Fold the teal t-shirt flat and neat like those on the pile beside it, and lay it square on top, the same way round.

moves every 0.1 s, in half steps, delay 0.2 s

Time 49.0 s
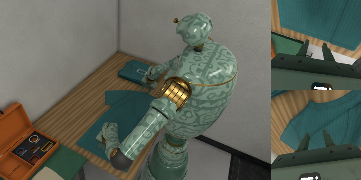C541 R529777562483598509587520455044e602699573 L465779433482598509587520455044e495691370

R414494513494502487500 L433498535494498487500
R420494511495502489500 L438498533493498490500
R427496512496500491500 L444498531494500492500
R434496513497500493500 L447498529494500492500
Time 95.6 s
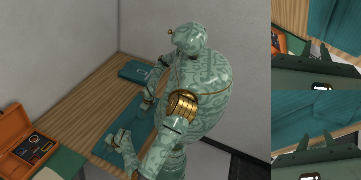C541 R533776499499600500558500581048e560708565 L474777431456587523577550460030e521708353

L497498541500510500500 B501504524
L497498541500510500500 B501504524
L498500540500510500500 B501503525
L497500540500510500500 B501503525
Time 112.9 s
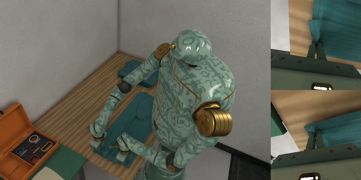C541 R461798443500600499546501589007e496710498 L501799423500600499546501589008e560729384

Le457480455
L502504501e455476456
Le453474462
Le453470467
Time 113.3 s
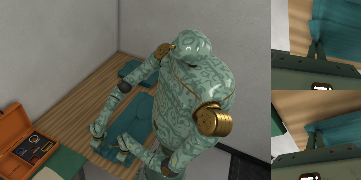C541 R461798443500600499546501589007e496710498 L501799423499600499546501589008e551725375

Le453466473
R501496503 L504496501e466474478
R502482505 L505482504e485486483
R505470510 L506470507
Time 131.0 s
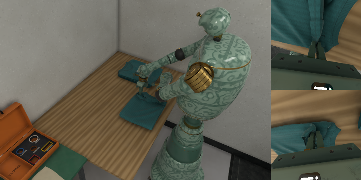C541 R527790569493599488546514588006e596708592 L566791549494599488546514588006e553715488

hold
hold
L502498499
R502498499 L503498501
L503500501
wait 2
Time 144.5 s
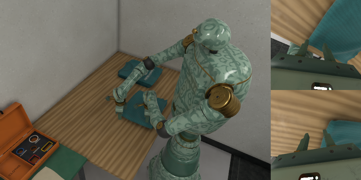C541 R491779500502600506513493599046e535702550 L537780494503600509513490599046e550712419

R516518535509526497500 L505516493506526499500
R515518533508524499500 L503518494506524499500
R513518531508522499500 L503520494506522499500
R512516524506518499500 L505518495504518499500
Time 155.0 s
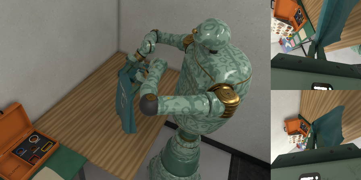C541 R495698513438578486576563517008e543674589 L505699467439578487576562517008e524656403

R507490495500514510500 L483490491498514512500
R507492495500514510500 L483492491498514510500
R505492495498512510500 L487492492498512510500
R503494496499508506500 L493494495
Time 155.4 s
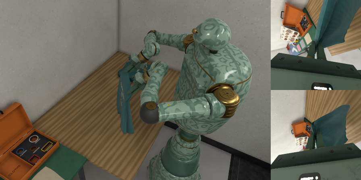C541 R497696511432573493572569508008e540674585 L501697465432573493572569507008e525662397

L498498500500502502500
hold
hold
hold
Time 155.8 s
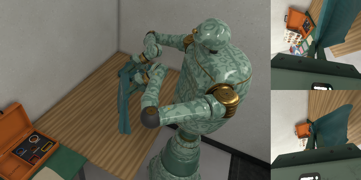C541 R497696511430571495571571505008e539674584 L500696464430571495571570505008e526664396

L502498498
hold
hold
hold
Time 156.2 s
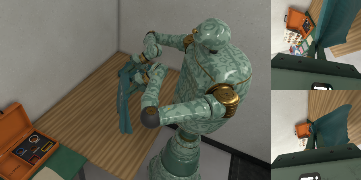C541 R497696511430571495571571505008e539674584 L500696464430571495571570505008e526663396

hold
hold
hold
hold
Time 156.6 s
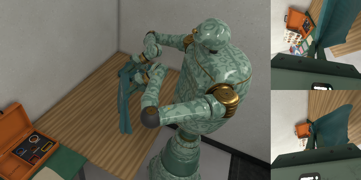C541 R497696511430571495571571505008e539674584 L500696464430571495571570505008e526663396

hold
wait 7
B500498499
B498492494
B496484488
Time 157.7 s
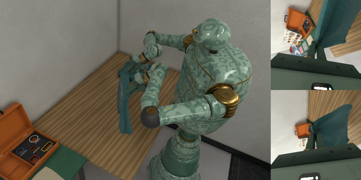C541 R497696511430571495571571505008e539674584 L500696464430571495571570505008e526663396

B495475481
B493468476
B491463472
B491461470
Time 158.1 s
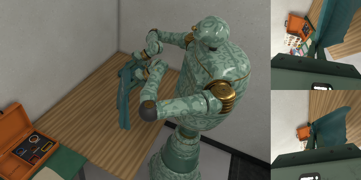C541 R500696527429571499571571501008e546674598 L501696480430571499571570502008e524664411

R504498500 B491461470
B491462471
B492467475
B494474480
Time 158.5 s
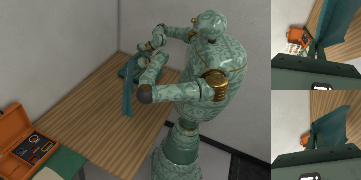C541 R509696554430571505571571495008e561674620 L506696507430571505571570495008e521663435

B496483486
B498492493
hold
B500499500
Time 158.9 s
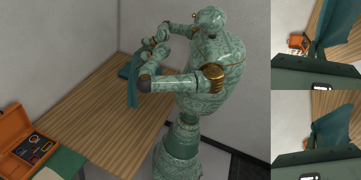C541 R514696566430571508570571491008e569674630 L509696520430571508571570492008e521663447

B500498499
B500497498
B499496497
B499495497
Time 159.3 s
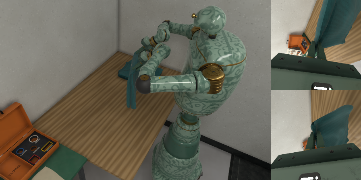C541 R515696567430571509570571491008e569674631 L509696520430571508571570492008e521664448

B499495496
B499494495
B499493495
B498493494
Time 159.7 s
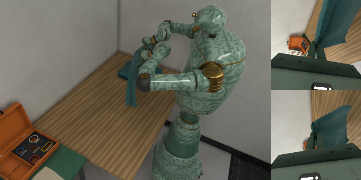C541 R516696570430571510570571491008e572674633 L510696524430571509570570491008e521663452

B498492494
B498491494
B498491493
B498490492
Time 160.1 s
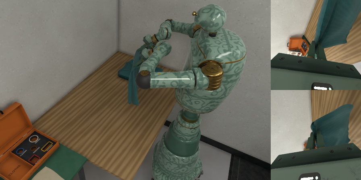C541 R518696575430571511570571489008e575674638 L511696529430571511570570490008e521663457

B498490492
B498490492
B498489492
B498489492
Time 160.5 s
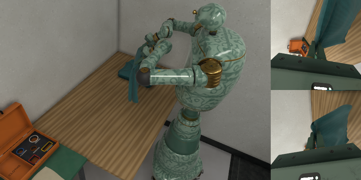C541 R521696582431571512570571488008e580674643 L513696536431571512570570488008e522663463

B498490492
B498490492
B498490492
B498490493
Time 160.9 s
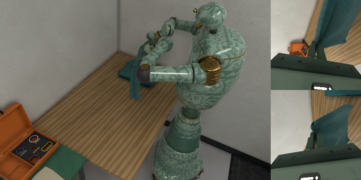C541 R525696589431571514569571486008e585674648 L515696543431571514570570486008e522663470

B498490493
B498491493
B498491493
B498491494
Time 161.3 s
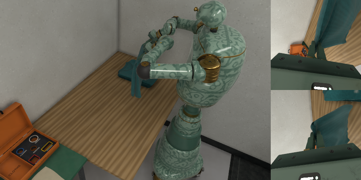C541 R528696595431571516569571484008e589674653 L518696549431571515569570485008e523663476

B498492494
B498493494
B499494495
B499494496
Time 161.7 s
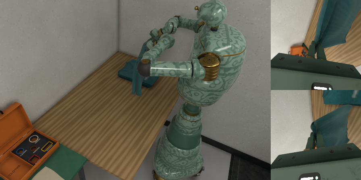C541 R531696600431571517569571483008e593674656 L520696554432571517569570483008e523663481

B499495496
B499496497
B499497498
B499498498
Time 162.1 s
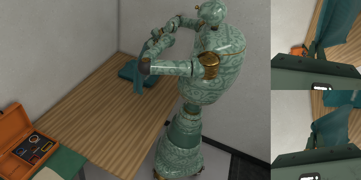C541 R533696603432571518569571482008e595674659 L521696558432571517569570483008e524663484

hold
hold
hold
hold
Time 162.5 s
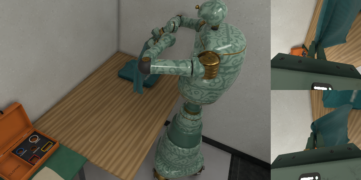C541 R533696603432571518568571482008e596674659 L521696558432571518569570482008e524663485

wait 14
R498498498 L498500498
R491498497500500502500 L493500497500500502500
R483500497501498504500 L485498496501498504500
R477500496501498504500 L479498495501498504500
R469498495501498506500 L473500494499498506500
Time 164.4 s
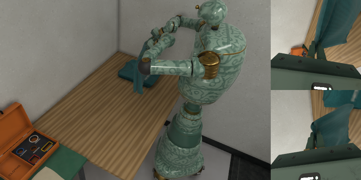C541 R531696603431570518568571483008e595675659 L520696558431570517568571483008e524664484

R459498494499496508500 L466498491499496508500
R450500492500494510500 L460498490502494510500
R446498490502494512500 L454498489502496510500
R440498489502494512500 L447500488502496512500
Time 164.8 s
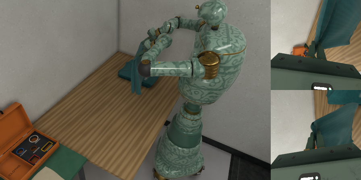C541 R522696602427567516565575485008e593677656 L512696556427567515565575485008e524666482

R433498488500494512500 L443500487502494512500
R427498487500494514500 L439498486502494514500
R425498488501492516500 L437498486500494514500
R423498488503492516500 L437498486500492514500
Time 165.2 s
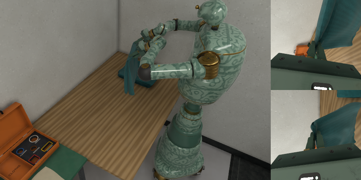C541 R508696600421560513559580488008e588680652 L500696554421560513559580489008e524669477

R423498488503492516500 L435498486503492516500
R423496486501492516500 L435498484503494516500
R421496484501492516500 L433498484503494516500
R423496486503492516500 L435498486502494514500
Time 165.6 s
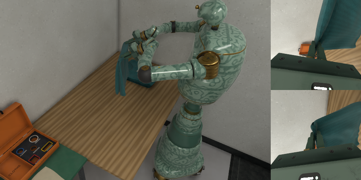C541 R490696597415552510551586493008e582682646 L485696551415551509551586493008e524670474

R425496488503492516500 L437498486502492514500
R429496489501492516500 L441498487502494514500
R433498488500492514500 L444498489502494514500
R438496490502492512500 L449496488502494512500e498492502
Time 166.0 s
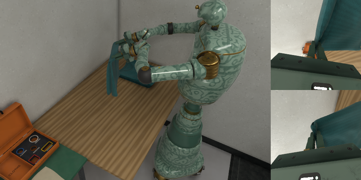C541 R473696594410543505542590496008e576682640 L471696548410542505542591496008e524669473

R442496491502494512500 L454496489502496512500e498492502
R452496491500496512500 L460498490502496510500e499494504
R458496493502496510500 L464498492501496508500
R467496493501496508500 L472498492501496508500
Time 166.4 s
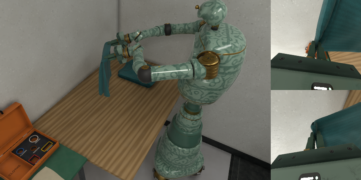C541 R461696592406535502535594499008e571682633 L460696546406535501535594499008e524668474

R475496496501496506500 L479498495501498506500
R483498497 L485498496501498504500
R489496498 L491496497
R496496499500500502500
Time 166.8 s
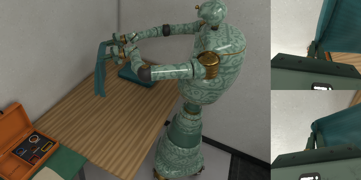C541 R454696591405532499532595500008e568681630 L454696544405532499532595500008e524668475

L502498500500500502500
hold
hold
hold
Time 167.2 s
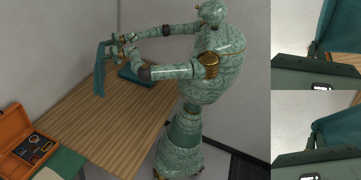C541 R454696591405531499531595501008e568681629 L454696544405531499531595500008e524668475

hold
hold
hold
L502496500
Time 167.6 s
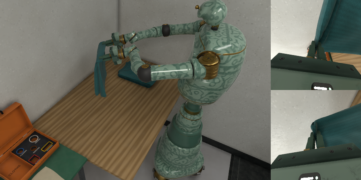C541 R454696591405531499531595501008e568681629 L454696544405531499531595500008e524668475

hold
R502498500500500502500 L502498500
hold
hold
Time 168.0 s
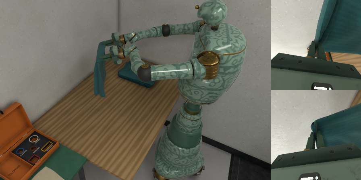C541 R454696591405531499531595501008e568681629 L454696544405531499531595500008e524668475

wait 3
Re503516493
R502498498e507538481
Re511552470
Re512556464
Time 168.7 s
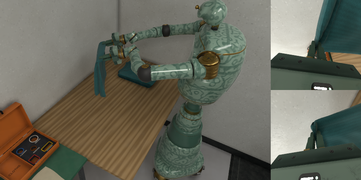C541 R454696591405531499531595501008e569685627 L454696544405531499531595500008e524668475

Re511554458
R500498500e511550454
Re510546448
R502498500500500502500e509542444
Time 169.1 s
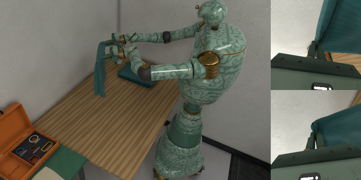C541 R454696591405531499531595501008e571696619 L454696544405531499531595500008e524668475

Re509536440
Re506530434
Re503520445
hold
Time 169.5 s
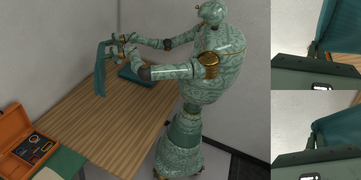C541 R454696591405531498531595501008e573703606 L454696544405531499531595500008e524668475

hold
hold
hold
hold
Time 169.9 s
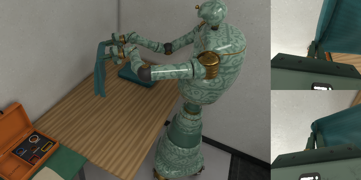C541 R454696591405531499531595501008e573705602 L454696544405531499531595500008e524668475

hold
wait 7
B500499494
B500496481
B499493466
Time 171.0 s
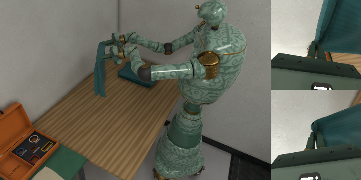C541 R454696592405531500531595501008e573704603 L454696545405531500531595500008e524668476

B498491453
B498489442
B498488434
B498487430
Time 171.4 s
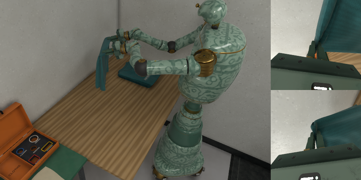C541 R465696618406531512531595496008e585704613 L459696572406531513531595496008e519668494

B498486429
B498487434
B498489441
B498491451
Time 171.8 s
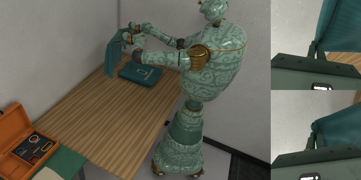C541 R489696655410531532529595490008e605704624 L474696611410531532529595490008e516668522

B499493464
B499496479
R499500498
hold
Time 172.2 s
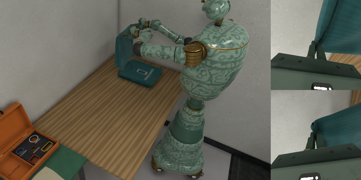C541 R506696672414531542528595487008e617704628 L485696630415531542528595487008e516668536

hold
hold
hold
hold
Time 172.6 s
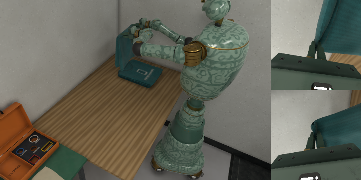C541 R505696671415531542528595487008e617705628 L485696629415531542528595487008e516668536

hold
hold
hold
hold
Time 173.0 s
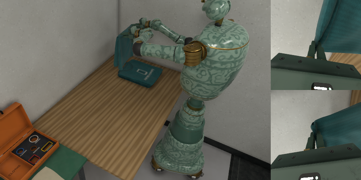C541 R505696671415531542528595487008e617705628 L485696629415531542528595487008e516668536

hold
hold
hold
hold
